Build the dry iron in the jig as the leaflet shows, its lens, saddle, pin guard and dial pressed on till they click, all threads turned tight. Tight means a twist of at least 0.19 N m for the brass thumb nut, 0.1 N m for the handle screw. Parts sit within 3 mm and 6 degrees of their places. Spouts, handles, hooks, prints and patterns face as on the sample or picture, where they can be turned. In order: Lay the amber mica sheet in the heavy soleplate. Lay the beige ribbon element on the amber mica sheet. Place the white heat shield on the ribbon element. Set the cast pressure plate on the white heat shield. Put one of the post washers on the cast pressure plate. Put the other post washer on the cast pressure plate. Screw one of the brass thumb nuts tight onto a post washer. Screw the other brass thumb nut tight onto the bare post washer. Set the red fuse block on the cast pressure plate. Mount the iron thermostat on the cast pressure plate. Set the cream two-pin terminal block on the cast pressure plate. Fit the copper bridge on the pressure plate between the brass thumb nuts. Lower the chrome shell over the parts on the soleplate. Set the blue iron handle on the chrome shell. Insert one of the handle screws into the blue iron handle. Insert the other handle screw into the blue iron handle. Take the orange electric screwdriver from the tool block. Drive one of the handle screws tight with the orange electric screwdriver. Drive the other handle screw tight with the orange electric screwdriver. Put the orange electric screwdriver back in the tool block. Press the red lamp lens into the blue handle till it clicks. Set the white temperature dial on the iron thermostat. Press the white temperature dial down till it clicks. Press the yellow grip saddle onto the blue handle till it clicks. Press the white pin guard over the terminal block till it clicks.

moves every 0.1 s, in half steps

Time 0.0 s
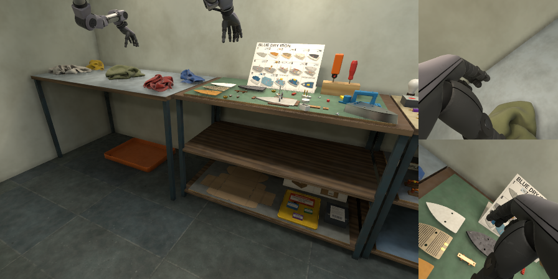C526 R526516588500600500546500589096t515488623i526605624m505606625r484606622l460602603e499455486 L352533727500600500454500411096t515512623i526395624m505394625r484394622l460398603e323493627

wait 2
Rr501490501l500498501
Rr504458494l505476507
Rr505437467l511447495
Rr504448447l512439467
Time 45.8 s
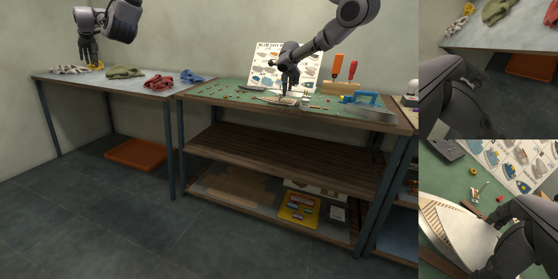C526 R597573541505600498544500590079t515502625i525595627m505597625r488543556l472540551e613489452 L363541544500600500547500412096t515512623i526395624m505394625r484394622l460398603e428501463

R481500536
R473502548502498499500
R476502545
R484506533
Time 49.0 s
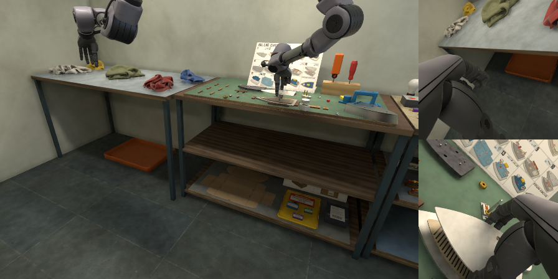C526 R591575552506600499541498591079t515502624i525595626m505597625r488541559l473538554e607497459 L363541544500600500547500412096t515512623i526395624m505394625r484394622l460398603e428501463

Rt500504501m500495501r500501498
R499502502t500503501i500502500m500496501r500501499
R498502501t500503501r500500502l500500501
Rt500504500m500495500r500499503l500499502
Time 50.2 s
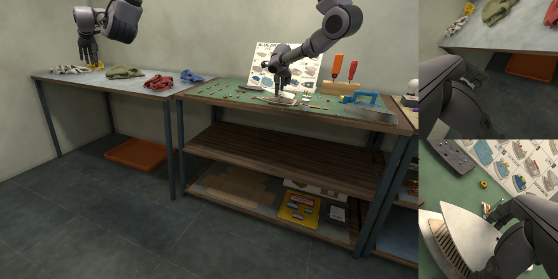C526 R591576552506600499541498591080t515501624i525596626m505597625r488542557l472540552e607497459 L363541544500600500547500412096t515512623i526395624m505394625r484394622l460398603e428501463

R502502501r500499503l500499503
Rt500504500m500495500r500499503
R499502502t500508500i500498500m500493500
Rt500514500i500495500m500490500r500500499
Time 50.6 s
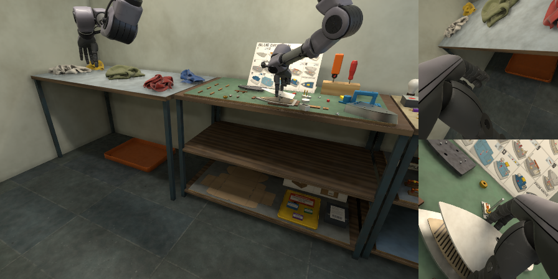C526 R591577552506600499541498591079t515501624i525595626m505596625r488541560l473539554e607497460 L363541544500600500547500412096t515512623i526395624m505394625r484394622l460398603e428501463

R498500501i500495501r500501498l500501498
R498500499t499510500i500498500m500493500r500501497
R499500498t499507500i500501500m500494500
Rt500505500m500495500
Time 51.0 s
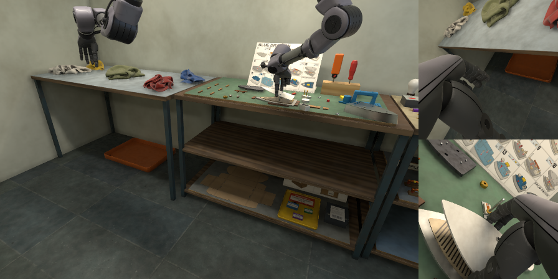C526 R591577552506600499541498591079t514502624i525595626m505596625r488542557l472540553e607498460 L363541544500600500547500412096t515512623i526395624m505394625r484394622l460398603e428501463

Rt500504501i500502500r500500501
R502500501t501503501m500496501r500499502l500499501
Rt501502501r500499503l500499502
Rt500504500m500495500r500499503l500499503
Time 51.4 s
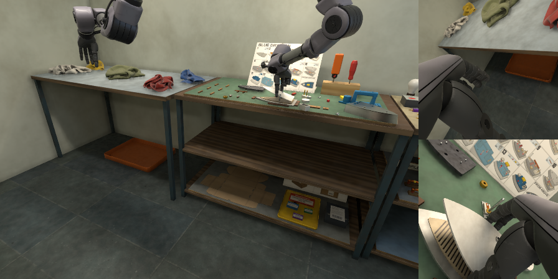C526 R591577552506600499541498591081t515501625i525597626m505597626r488541560l473539554e607497460 L363541544500600500547500412096t515512623i526395624m505394625r484394622l460398603e428501463

Rt499508500i500498500m500493499
R500502500t499514500i500495500m500490499r500500499l500500499
R500510500t500515501i500495501r500501497
R500520500t500510500i500498500m500493500
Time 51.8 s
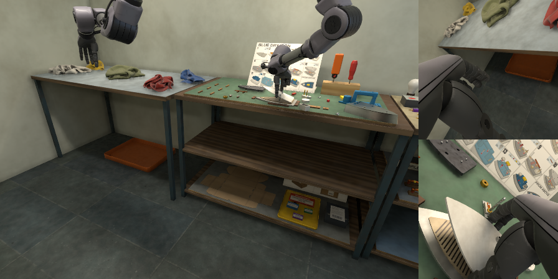C526 R591578552506600499541498591078t515502625i525594626m505596625r488542559l473539554e607498460 L363541544500600500547500412096t515512623i526395624m505394625r484394622l460398603e428501463

R500524500t500507500i500501500m500494500r500501498l500501498
R501524498t500505500i500501500m500495500
R501522498t500504500i500502500l500501500
R500516500t500503500m500497500r500500501l500500501
